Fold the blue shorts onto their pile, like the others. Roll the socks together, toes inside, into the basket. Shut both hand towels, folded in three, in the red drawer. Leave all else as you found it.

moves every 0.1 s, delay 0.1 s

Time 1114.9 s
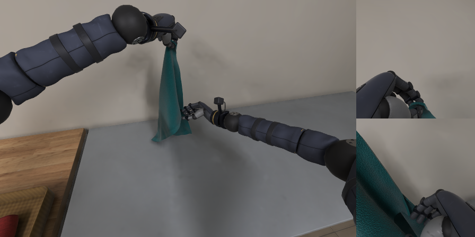C540 R507620396410542510507492599026t515526624i521567625m504568625r487568622l472570609e595581306 L495546398521579558473562426000t515457622i522443625m504444625r487448622l472446609e412546311 E500540

hold
hold
hold
R499499502500501500500
R498499505499502500500
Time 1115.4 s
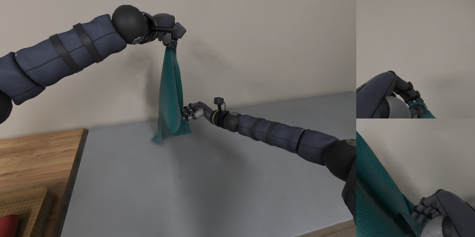C540 R507620396410542510507492599027t515526624i521567625m504568625r487568622l472570609e595581306 L495546398521579558473562426000t515457622i522443625m504444625r487448622l472446609e412546311 E500540

R497500509497502500500
R495500511496503501500
R494500512496503501500
R495499512497503500500
R497498509497503500500
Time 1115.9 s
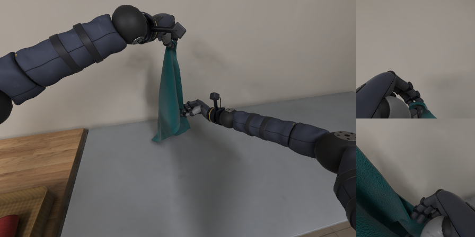C540 R505620402410542512512498599027t515526624i521567625m504568625r487568622l472570609e589577310 L495546398521579558473562426000t515457622i522443625m504444625r487448622l472446609e412546311 E500540

R498499506
hold
hold
hold
hold
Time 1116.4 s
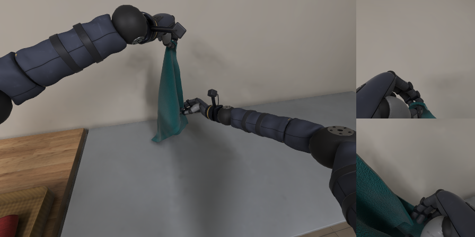C540 R504619404410542513514500599027t515526624i521567625m504568625r487568622l472570609e587576311 L495546398521579558473562426000t515457622i522443625m504444625r487448622l472446609e412546311 E500540

hold
hold
hold
R500500500
hold
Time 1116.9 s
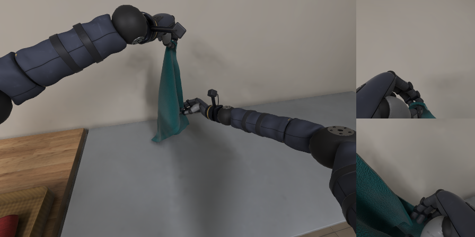C540 R504619404410542513514500599027t515526624i521567625m504568625r487568622l472570609e587576311 L495546398521579558473562426000t515457622i522443625m504444625r487448622l472446609e412546311 E500540

hold
hold
hold
hold
hold
hold
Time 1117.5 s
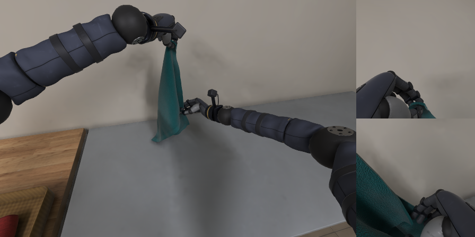C540 R504619404410542513514500599027t515526624i521567625m504568625r487568622l472570609e587576311 L495546398521579558473562426000t515457622i522443625m504444625r487448622l472446609e412546311 E500540

hold
R500497500
R501494500
R501491500501500500500
R501488501502500499500
R501487501502500499500
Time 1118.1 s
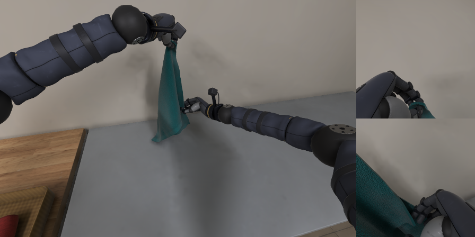C540 R505617404410542513514499599027t515526624i521567625m504568625r487568622l472570609e587574311 L495546398521579558473562426000t515457622i522443625m504444625r487448622l472446609e412546311 E500540

R500488500502500500500
R497489501
R496490502
R495492501
R495495500
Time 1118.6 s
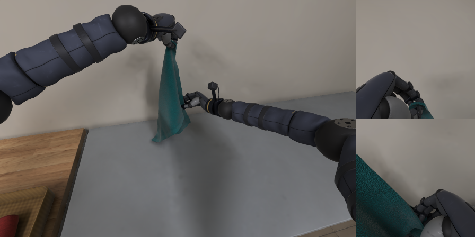C540 R504611405410542514514496599027t515526624i521567625m504568625r487568622l472570609e587570312 L495546398521579558473562426000t515457622i522443625m504444625r487448622l472446609e412546311 E500540

R497497500
hold
hold
hold
hold
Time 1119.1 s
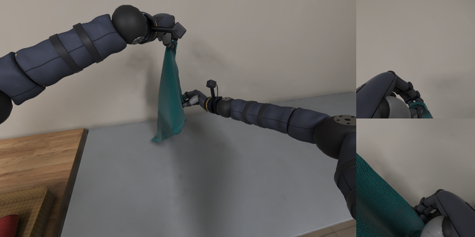C540 R503610405410542514514496599027t515526624i521567625m504568625r487568622l472570609e587569312 L495546398521579558473562426000t515457622i522443625m504444625r487448622l472446609e412546311 E500540

hold
hold
hold
hold
hold
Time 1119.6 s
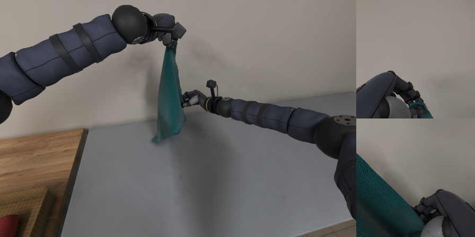C540 R503610405410542514514496599027t515526624i521567625m504568625r487568622l472570609e587569312 L495546398521579558473562426000t515457622i522443625m504444625r487448622l472446609e412546311 E500540

hold
hold
hold
hold
hold
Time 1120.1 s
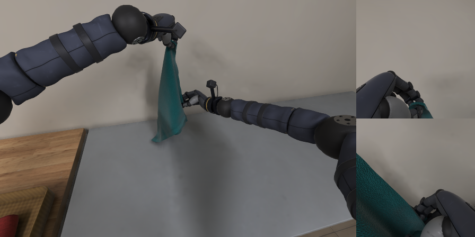C540 R503610405410542514514496599027t515526624i521567625m504568625r487568622l472570609e587569312 L495546398521579558473562426000t515457622i522443625m504444625r487448622l472446609e412546311 E500540

hold
hold
hold
hold
hold
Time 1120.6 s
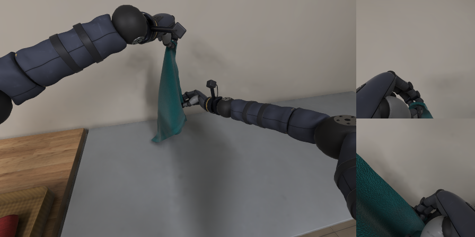C540 R503610405410542514514496599027t515526624i521567625m504568625r487568622l472570609e587569312 L495546398521579558473562426000t515457622i522443625m504444625r487448622l472446609e412546311 E500540

hold
hold
hold
hold
hold
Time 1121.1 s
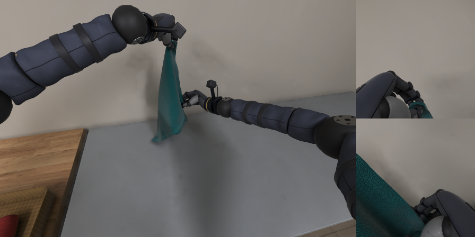C540 R503610405410542514514496599027t515526624i521567625m504568625r487568622l472570609e587569312 L495546398521579558473562426000t515457622i522443625m504444625r487448622l472446609e412546311 E500540

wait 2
Rt500501500i500499500r500495500l500495500
Rt501506499i500497499m500499500r500494500l500494500
Rt500501500i500499500m500499500r500497500l500497500
Rt501506499i500497500m500498500r500498500l500498500
Rt500499500i500501500m500499500r501500500l501500500
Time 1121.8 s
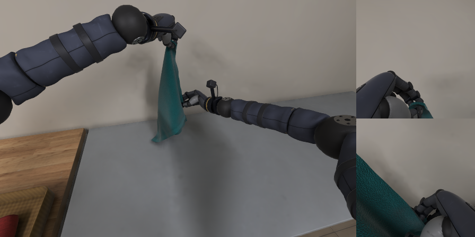C540 R503610405410542514514496599022t515529624i521565625m504567625r487563622l472565609e587569312 L495546398521579558473562426000t515457622i522443625m504444625r487448622l472446609e412546311 E500540

Rt500506498i500497499m500498499r500498500l500498500
Rt499498501i500500501m500499500r500499500l500499500
Rt500502500i500498500m500499500r500498500l500498500
Rt501507499i500495499m500498500
Rt500499501i500499500m500500501r500501500l500501500
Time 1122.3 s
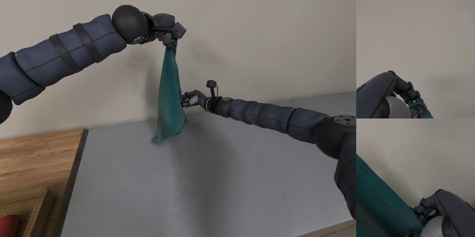C540 R503610405410542514514496599017t515532624i521563625m504565625r488561622l472563609e587569312 L495546398521579558473562426000t515457622i522443625m504444625r487448622l472446609e412546311 E500540

Rt500503500i500497500m500499500r500498500l500498500
Rt499496501i500502501m500499500r500502500l500502500
Rt500502500i500499500r500497500l500497500
Rt500499500i500499500m500499500r500500499l501500500
Rt500502500r500496500l500496500
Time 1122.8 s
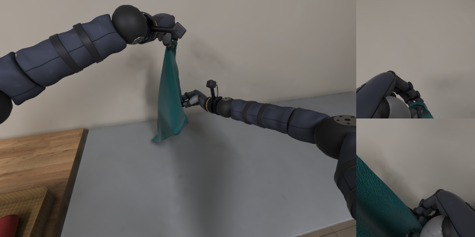C540 R503610405410542514514496599014t515534624i521561625m504563625r488560622l472562609e587569312 L495546398521579558473562426000t515457622i522443625m504444625r487448622l472446609e412546311 E500540

Rt501508498i500495499m500498500
Rt500500501i500500501m500499500r500501500l500501500
Rt500501500i500499500r500498500l500498500
Rt500506498i500496499m500497499r500497500
Rt501515495i500491497m500495499r500496500l500496500
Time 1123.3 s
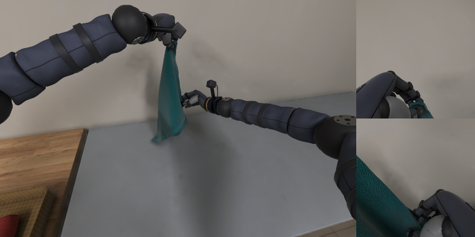C540 R503610405410542514514496599009t515536624i521558625m504562625r488557622l472559609e587569312 L495546398521579558473562426000t515457622i522443625m504444625r487448622l472446609e412546311 E500540

Rt499498501i500500501m500499500r500501500l500501500
Rt499498501i499500500r500499500l500499500
Rt500505499i499495499m500499500r500498500l500498500
Rt501512496i500492497m500497499
Rt502514495i500492497m500496499
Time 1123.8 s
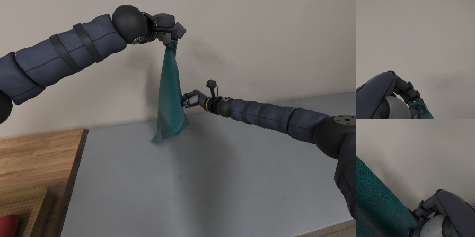C540 R503610405410542514514496599004t515539624i520556625m504559625r488554622l472556609e587569312 L495546398521579558473562426000t515457622i522443625m504444625r487448622l472446609e412546311 E500540

Rt501514495i500491497m500496499r500499500l500499500
Rr500499500
Rt501514495l500499500
Rt501515495i499490497r500499500l501499500
Rt501515494m500497499r500499500
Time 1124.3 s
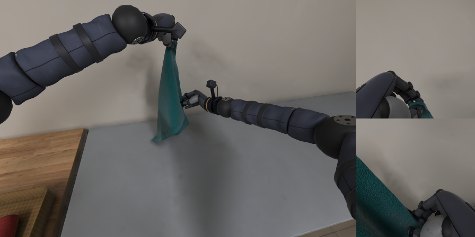C540 R503610405410542514514496599002t516540624i522556626m504557624r488553622l472555609e587569312 L495546398521579558473562426000t515457622i522443625m504444625r487448622l472446609e412546311 E500540

Rl500499500
Rt501516494i499489496m500496499r500499500l500499500
Rr500499500l500499500
hold
Rr500499500l500499500
